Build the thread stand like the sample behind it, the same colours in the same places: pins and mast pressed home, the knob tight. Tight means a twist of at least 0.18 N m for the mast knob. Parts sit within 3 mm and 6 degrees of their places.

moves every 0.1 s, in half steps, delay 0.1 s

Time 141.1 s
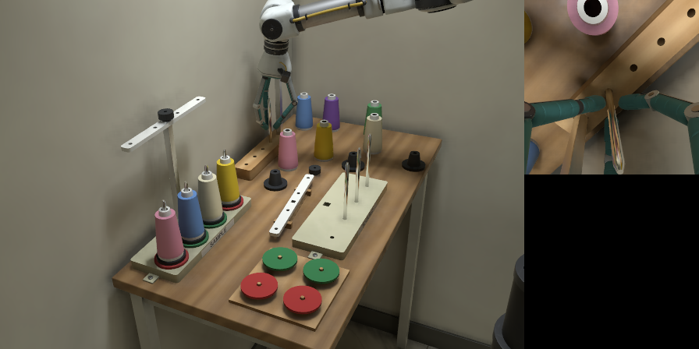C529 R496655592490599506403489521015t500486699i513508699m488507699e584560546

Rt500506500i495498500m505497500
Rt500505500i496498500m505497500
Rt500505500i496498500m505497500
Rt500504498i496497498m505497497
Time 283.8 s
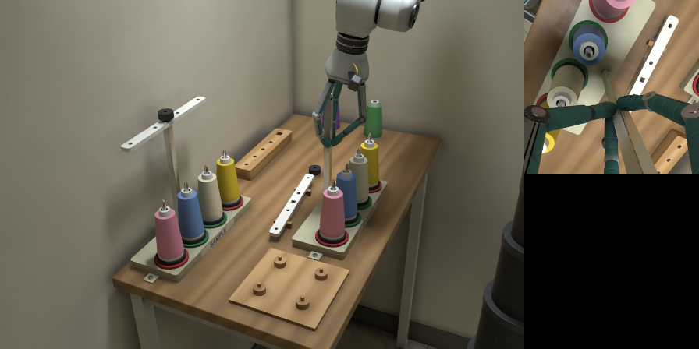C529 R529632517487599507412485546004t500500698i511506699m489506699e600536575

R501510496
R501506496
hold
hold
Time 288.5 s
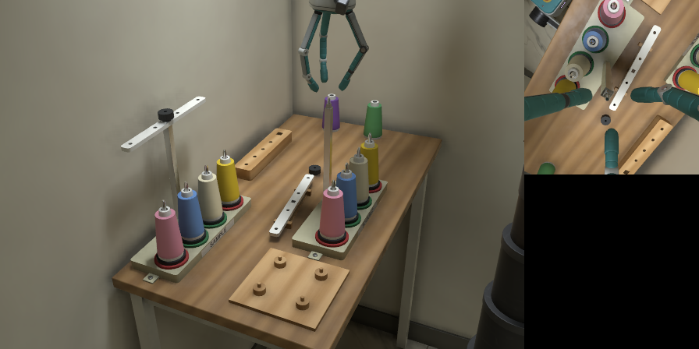C529 R526599518496600501409496541046t500470699i526515700m474515700e599515573

R472466504500498497500
R437478509
R408512514498498493500
R402556515498498493500
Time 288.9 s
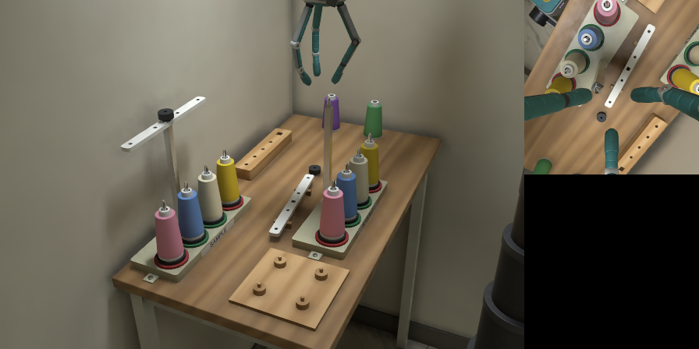C529 R518596519498600501409498541046t500470699i526515700m474515700e594514570

R413592514498498493500e431556474
R443620509498496496500e448568482
R471634505498496496500e467570490
R489642501498496496500
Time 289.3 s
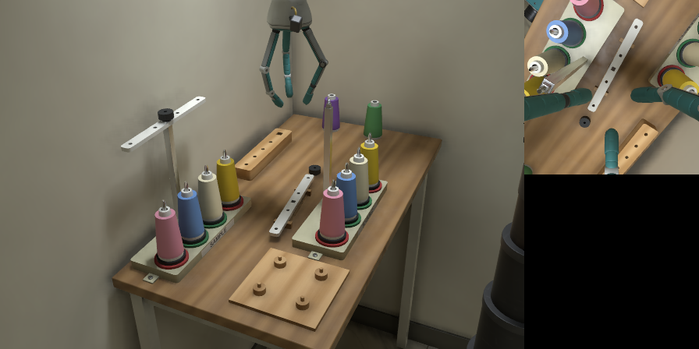C529 R507610521502600499408502539046t500470699i526515700m474515700e585521567

R498644499498498496500
R500644497498498496500
R500644497498498496500e484586488
R500644497498498496500e479580481
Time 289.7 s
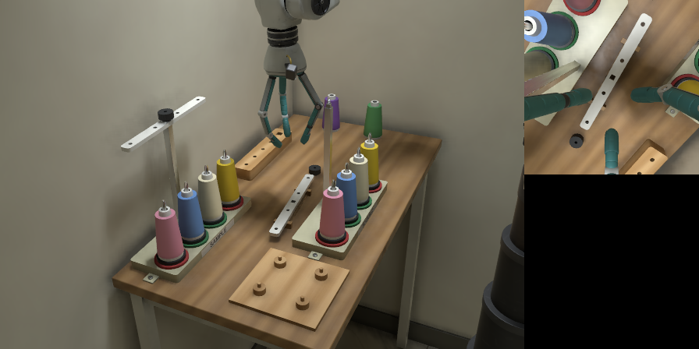C529 R507636521505600497408506538046t500470699i526515700m474515700e580537565

R501642498498498496500
R501622498
R501596496498498499500
R501560498
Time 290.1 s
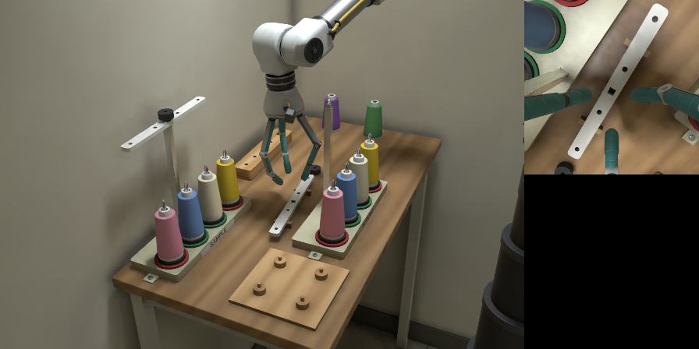C529 R507657521508600496407509537046t500470699i526515700m474515700e577548561

hold
hold
hold
hold
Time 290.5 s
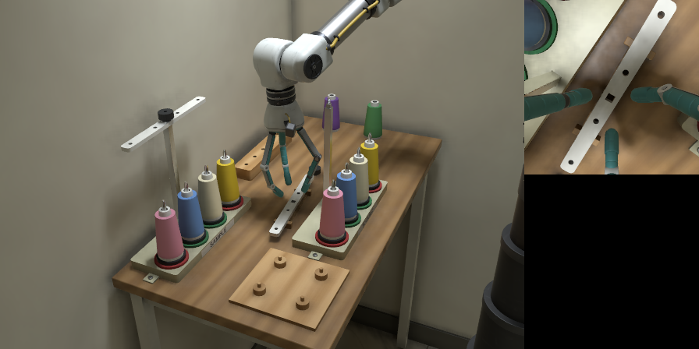C529 R507661521508600496407509536046t500470699i526515700m474515700e577551561

hold
R500516497
R500534497
R500548497
R500550497t500502500i497498500m503498500e493528487
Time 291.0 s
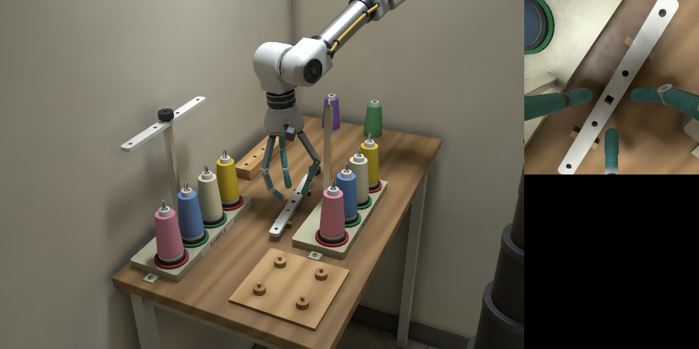C529 R507664521508600496407509537046t500470699i526515700m474515700e577552560

R500536497500500500500t500505500i495497500m505497500
R500522497i495497500
Rt500501500i498499500m501499500
Rt500505499i493496498m507496498
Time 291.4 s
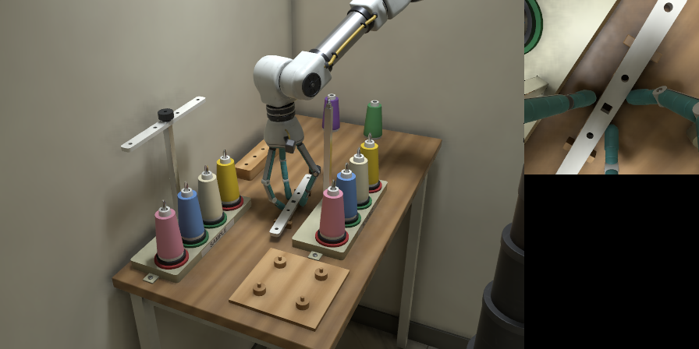C529 R507670521508600496407509536036t500475699i521512700m479512700e576556558

Rt500502500i499500500m501500500
Rt500503500i495498499m504498499
Rt500504499i495497499m505497499
Rt500505499i493496498m506496498
Rt500505499
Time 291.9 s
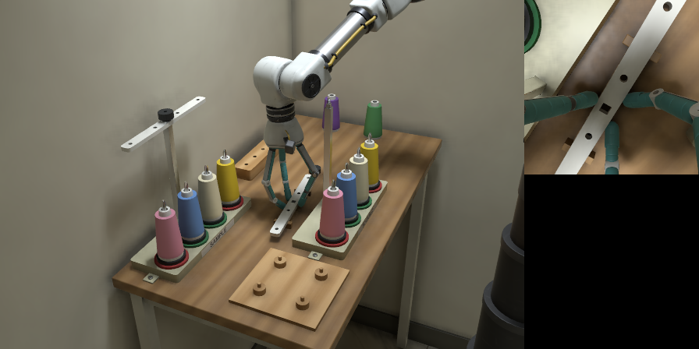C529 R507670521508600496407509536028t500477699i516510699m483510699e576556558

Rt500506499i497496499m503497499
Rt500505499i497496499m504497499
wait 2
R501474498
R501448498
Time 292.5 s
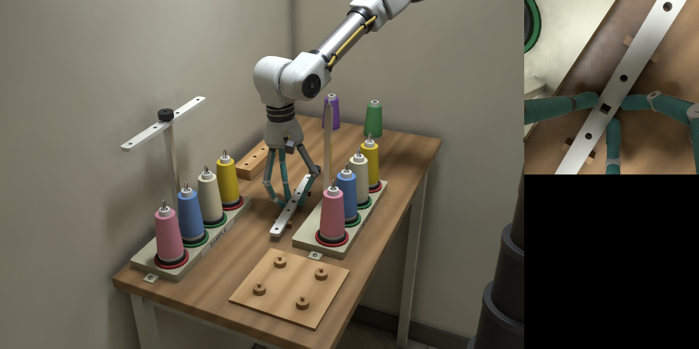C529 R507670521508600496407509536023t500478699i513509698m487510698e576556558

R500412497
R501388496500502500500e513438523
R501372498501504498500e513426523
R502364497501506498500e514422521
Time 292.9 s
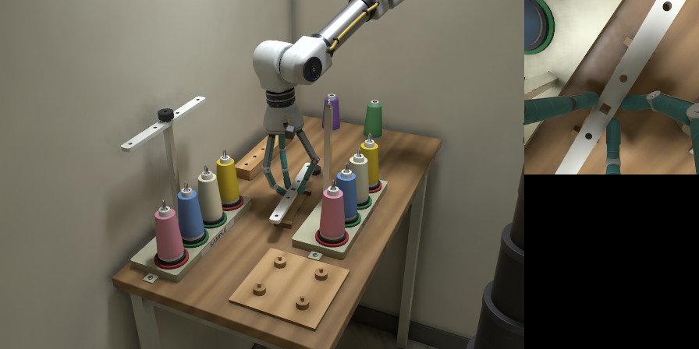C529 R506660521507600496407508537023t500478699i513509698m487510698e577550561

R502360497e514422518
R501358496501506498500e512422514
R500358497e513422513
R500360497500504500500e515426509
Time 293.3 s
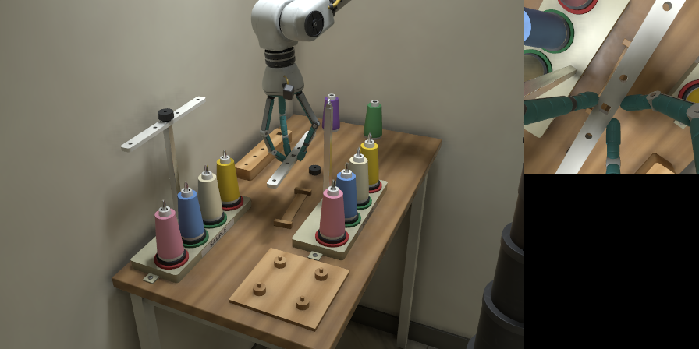C529 R507638521507600496408508539023t500478699i513509698m487510698e579538564

R501360498500504500500e515428507
R506362495501506498500e515430504
R526370492500506497500m501496500e530432511
R553384488500506497500
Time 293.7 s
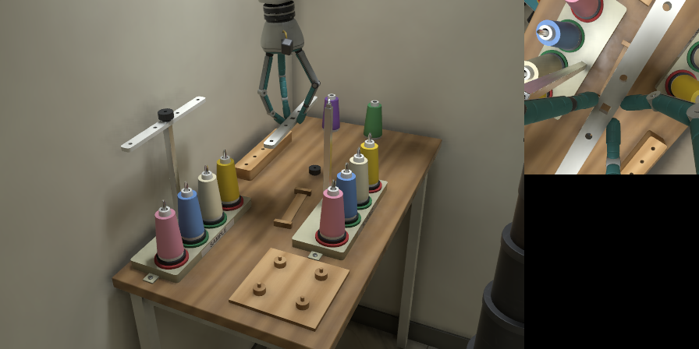C529 R507614521507600496410508542023t500478699i513509698m487510698e582523565

R583414484
R603446481501506498500m502497499
R591488484
R563518488
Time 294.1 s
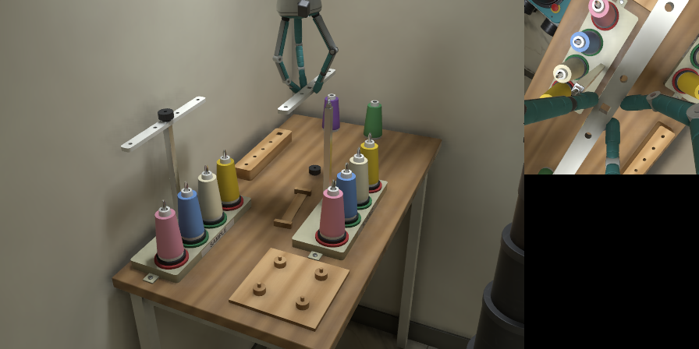C529 R517601520507600496411508544023t500478699i513509698m487509699e590517569

R532526492
R512520494
hold
hold
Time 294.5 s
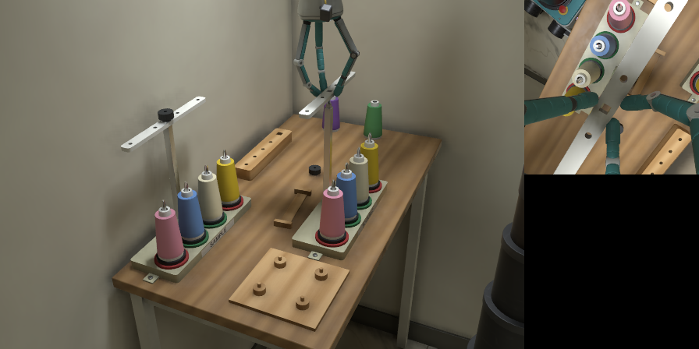C529 R525604519508600496411509546023t500478699i513509698m487509698e595518571

hold
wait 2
R498500496
R498504496503500500500
R498508496
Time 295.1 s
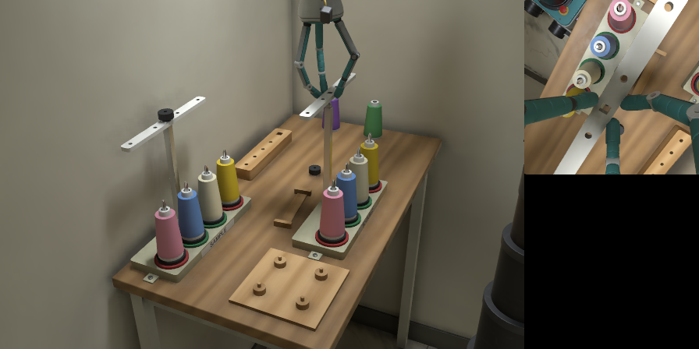C529 R525604518508600496411509546023t500478699i513509698m487509698e594519571

R499512494
R501512496
R501512496
R500512497
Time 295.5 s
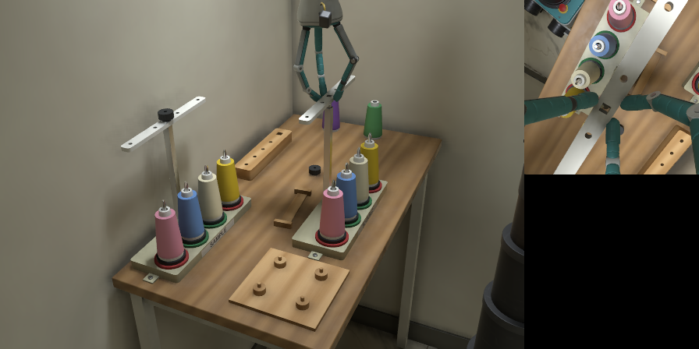C529 R525606518508600497412509546023t500478699i513509698m487509698e593519571

R500514497
R500514497
R500514497
hold
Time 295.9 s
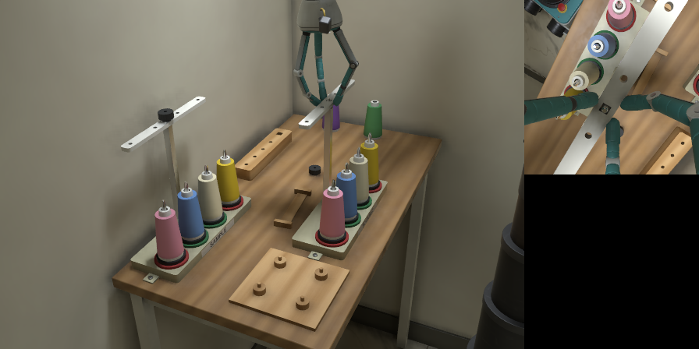C529 R525609518508600497411509546023t500478699i513509698m487509698e593521571

hold
R502500497
hold
hold
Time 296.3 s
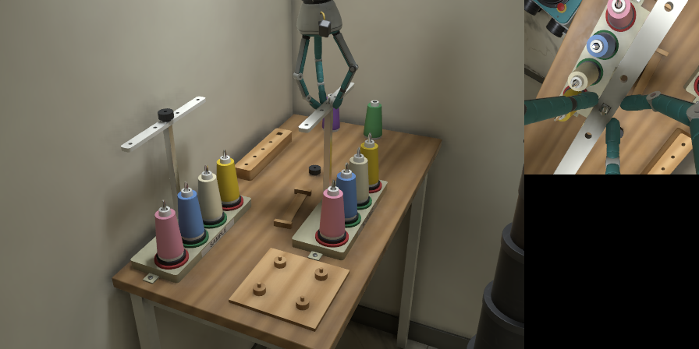C529 R525610518508600497411509546023t500478699i513509698m487509698e593522571

hold
hold
R500498497t500502499i501499500m499499500
Rt500497500i507502501m493502501
Rt500494500i511504501m489504501
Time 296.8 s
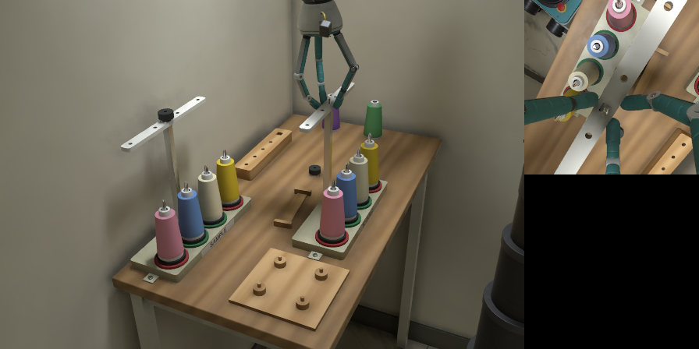C529 R525610518508600497411509546024t500478699i514510698m486510698e593522571

Rt500494500i511504501m489504501
Ri506503500m494503500
Rt500499500i502501500m498501500
hold
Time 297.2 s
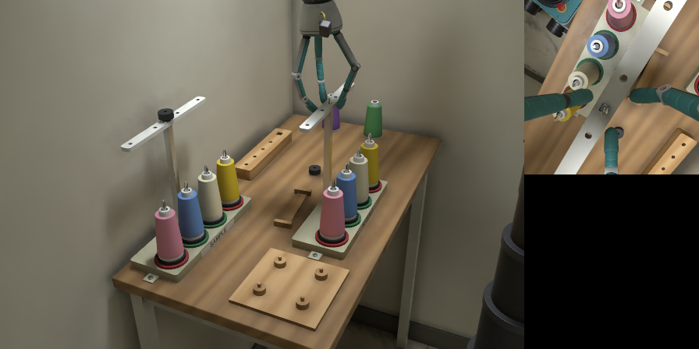C529 R525610518508600497411509546044t500471699i525514699m475514699e593522571

R500494497
R501474496e507480501
R501452498500496500500
R500438510500486500500
R500440526497476500500
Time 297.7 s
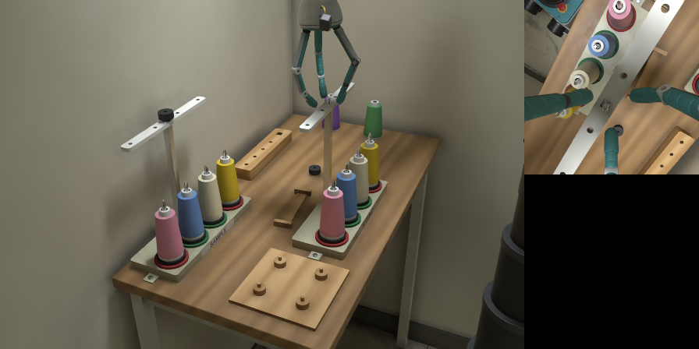C529 R525606518508600497411509545044t500471699i525514699m475514699e593519571

R499464547494466501500
R498490564494458501500
R498514584494452501500
R497526599493450502500
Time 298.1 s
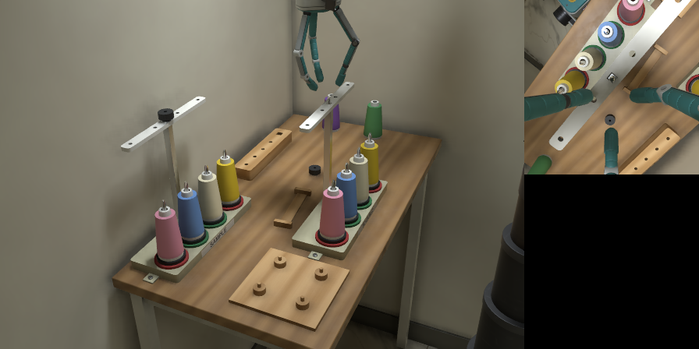C529 R525601526508600496404509527044t500471699i525514699m475514699e597517572

R497532609495450504500
R497536612495448504500e539532518
R497544604495448504500e530528513
R496552596496448502500e523530510
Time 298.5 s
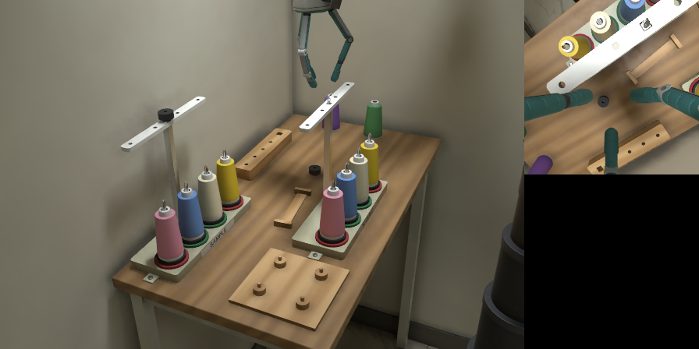C529 R524607545508600494400508496044t500471699i525514699m475514699e605524576

R497562582496448502500
R497570569495448504500
R498580552495448504500
R499590537495448504500
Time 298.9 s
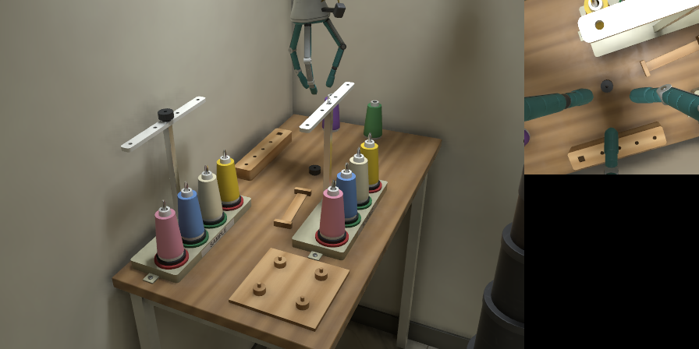C529 R523618558509599493405506468044t500471699i525514699m475514699e606530577

R500600523495448504500
R500610510495448504500e488554496
R500616503495448504500
R500618497495448504500
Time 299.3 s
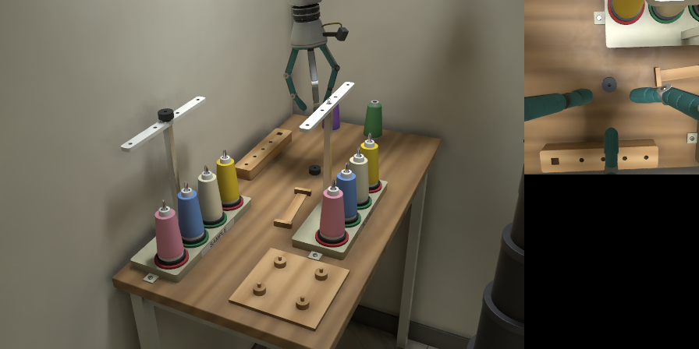C529 R523633561509599492416503446044t500471699i525514699m475514699e606536577

R500620497495448504500
R500618497495450504500
R502608497496454502500e477552484
R501590496496462502500
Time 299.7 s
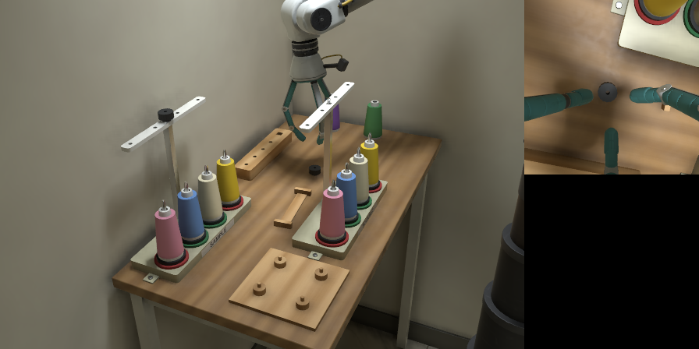C529 R523654561510599492437500422044t500471699i525514699m475514699e601548574

R500558497498474503500
R501530496499486502500
hold
R501500498
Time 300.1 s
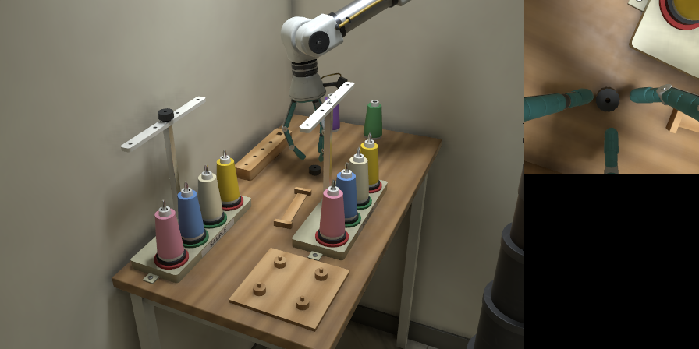C529 R523662561511599491446498416044t500471699i525514699m475514699e599551573

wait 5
R501496498
hold
hold
R500516497
R501536498
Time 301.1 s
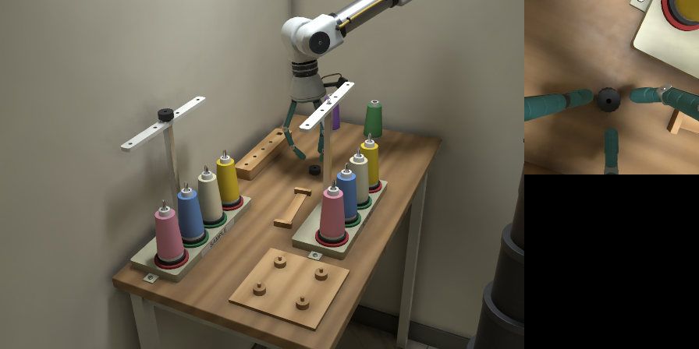C529 R523662561510599491446498416044t500471699i525514699m475514699e600551573

R502552497
R502554497t500502500i498499500m502499500
R500540497t500507500i493496500m507496500
Rt500511500i490495500m510494500
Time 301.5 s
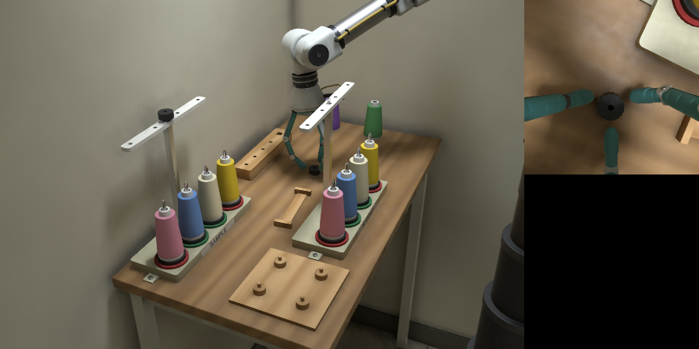C529 R523669561511599491446498416042t500473699i524513699m476513699e598555572

R500508497t500511500i490495500m510495500
Rt500503499i496498499m504498499
Rt500504498i492495497m508496497
Rt500507497i489493495m511494495
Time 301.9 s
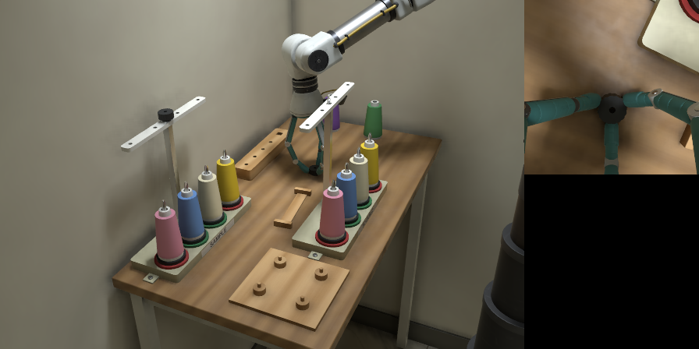C529 R523671561510599491446498416025t500481699i517509699m484509699e598557571

Ri489494496
Rm510495497
R501494498m509495497
R501474498500494500500
R500446497500488500500
R500410497500474500500e509450515
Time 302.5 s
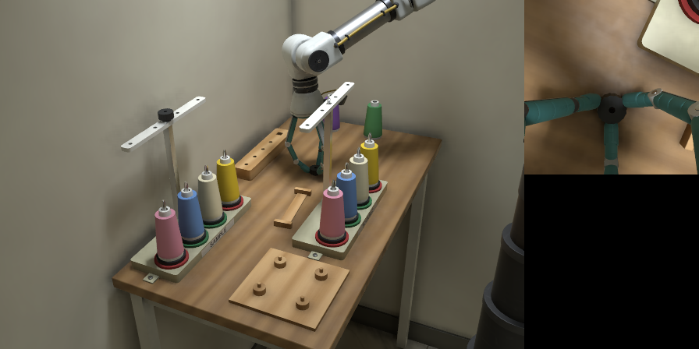C529 R523670561511599492447498415024t500481698i516509699m484508699e599556572

R498382496500464500500e512434517
R498364496500456500500e512426517
R501358496500454500500e513426515
R501356496501452498500
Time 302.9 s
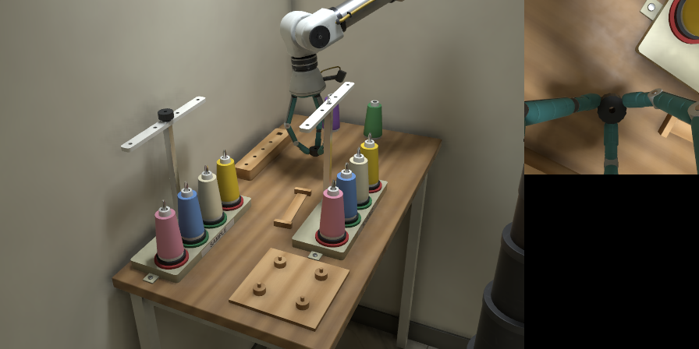C529 R523652561511599494464498407024t500481698i516509699m484508699e601545575

R501356496501450498500
R501354496501450498500
R501354496498452499500
R501354496498452499500e509430502
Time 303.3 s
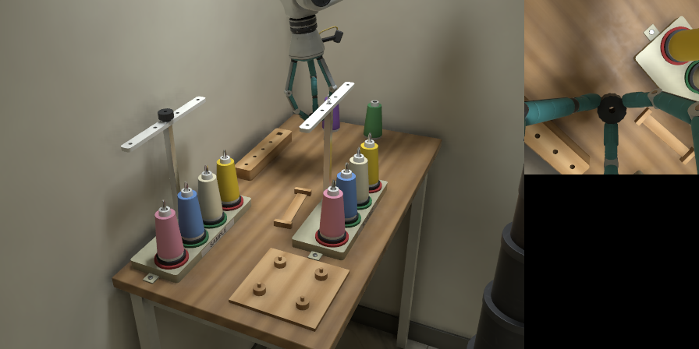C529 R523633561512599497487499401024t500481698i516509699m484508699e602537576

R501358493498452499500e506432499
R501368488501450498500e507438498
R502384478501450498500e504444495
R504406465501452498500
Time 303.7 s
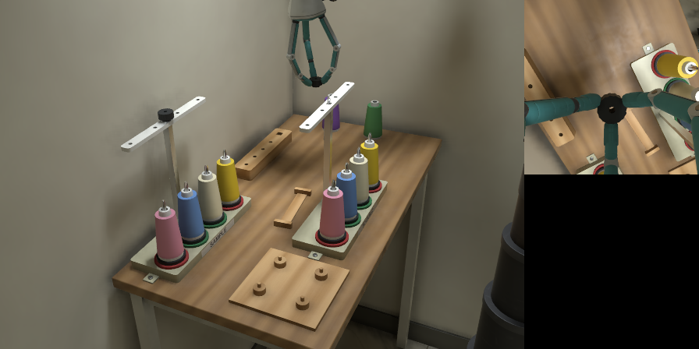C529 R523608560513599501517499402024t500481698i516509699m484508699e604524576

R504424450500454500500
R506448424500454500500
R507468399500454500500
R509492381500452497500
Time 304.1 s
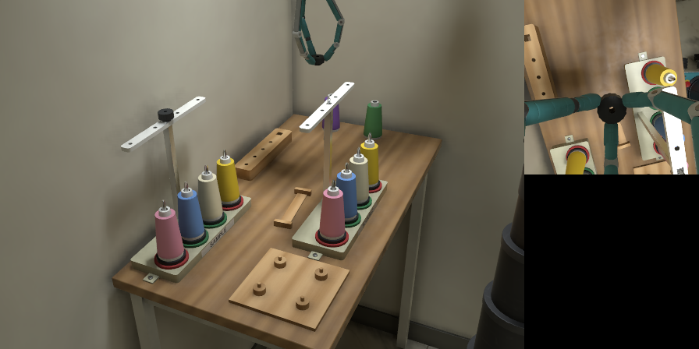C529 R524598554512599504539499408024t500481698i516509699m484508699e603519575

R509508368500452497500
R511522362498452499500e454504482
R511524362500452500500e450504479
R511522379500458500500e456502481
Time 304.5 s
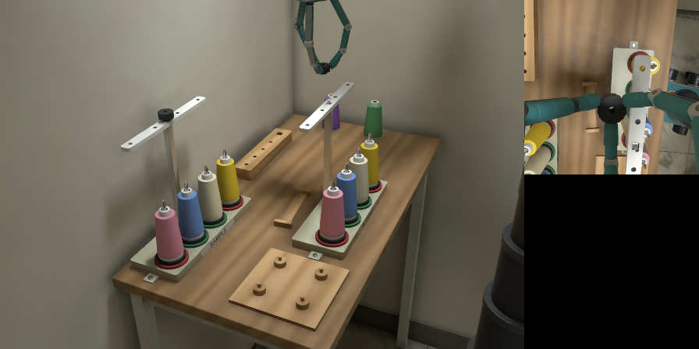C529 R525598535512599507562499421024t500481698i516509699m484508699e597519573

R509518403500468500500
R505512438497480500500
hold
hold
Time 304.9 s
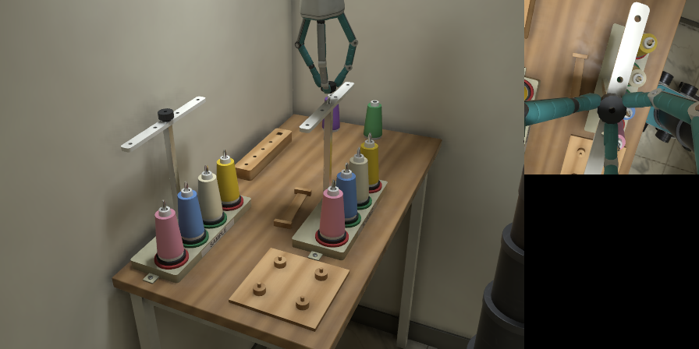C529 R526601519510599510576499435024t500481698i516509699m484508699e590519569

hold
hold
R501498496
R501500496502500501500
R502502494
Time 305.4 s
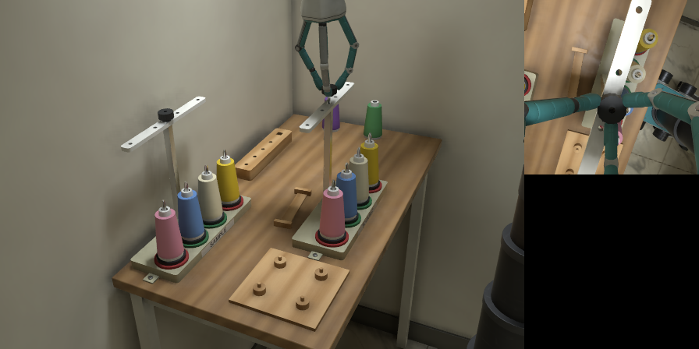C529 R526602518510599509577498436024t500481698i516509699m484508699e590519569

R502506494
R501510496
R501512496
R500512497
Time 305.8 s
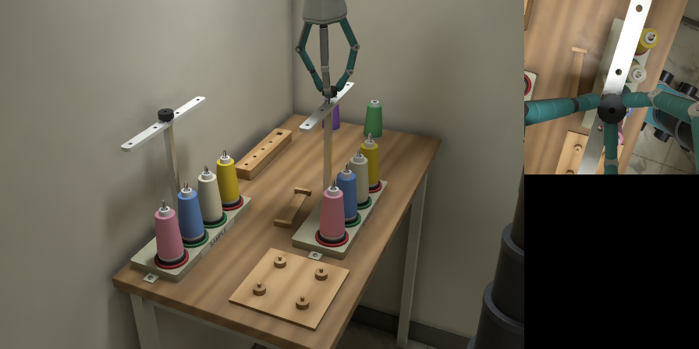C529 R527602517509599509577499436024t500481698i516509699m484508699e590520569

R501514496i490493496m510496497
R501512496
R501510496
hold
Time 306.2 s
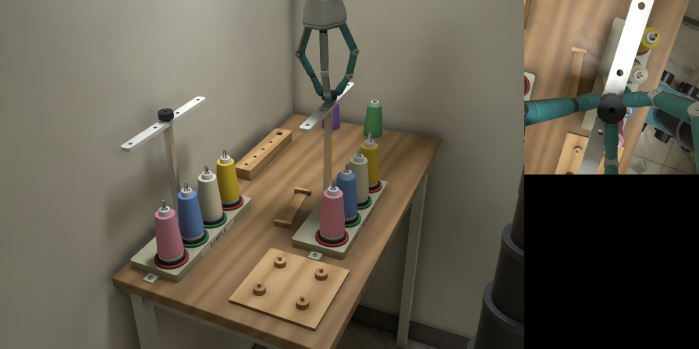C529 R527605518509599509577499436024t500481698i517508699m484508699e589521569

hold
R500498497
hold
hold
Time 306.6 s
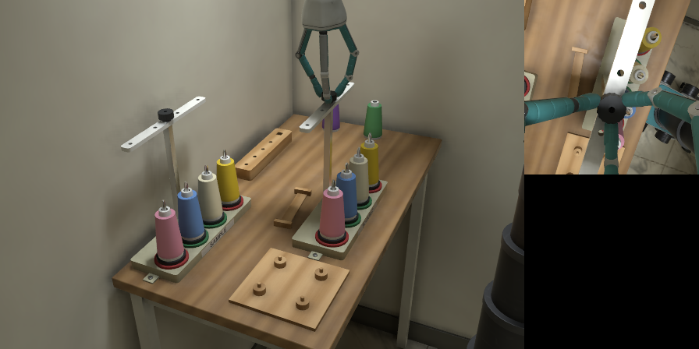C529 R526605518509599509577499436024t500481698i517508698m485508698e589522569

R501498496
hold
Ri489495496m509496497
R502498497t500505498i491496497m506497498
R504498498496500505500t500502499i497499499m502499499
R504498501490500510500t500499500i501500500m499500500
R506500502486500515500t500499500i501501500m499501500
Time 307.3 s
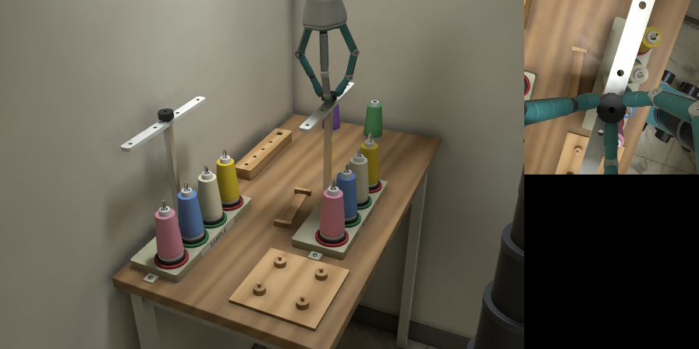C529 R526605517507599508577499436026t500480698i518509699m484509698e591522570

R505498504486494515500t500498500i501501500m498501500
R503498502489460511500t500498500i502501500m498502500
R501498498494420505500
R500498497496388502500e515506507
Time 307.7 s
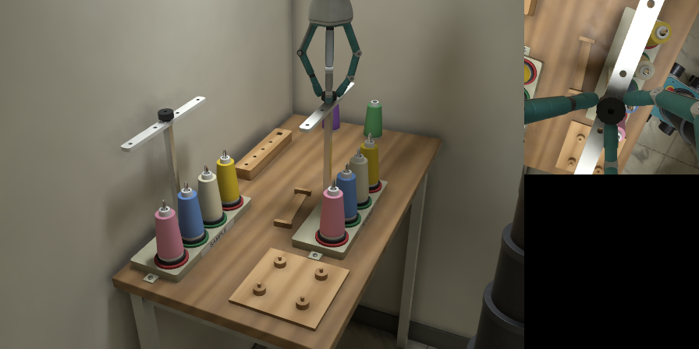C529 R527605518500600501587500450031t500477698i519510699m481510699e598525574

R500498497500372500500i501501500m498501500
R500498497500368500500t500499501i501502501
R501498498500366500500t500500501i498500501m501500501
R501498498500366500500t500503501i496499501m503499501
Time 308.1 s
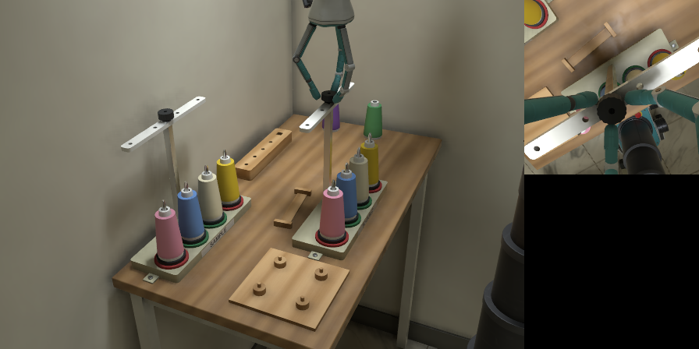C529 R527605518500600500598500518033t500477699i520511700m480511699e598525574

R500498497500372500500t500504500i495498500e509502505
R500498497500406500500t500505500i495497500m504498500
R501498496500446500500t500505500i499499500m504497500
Rt500499500m501500500
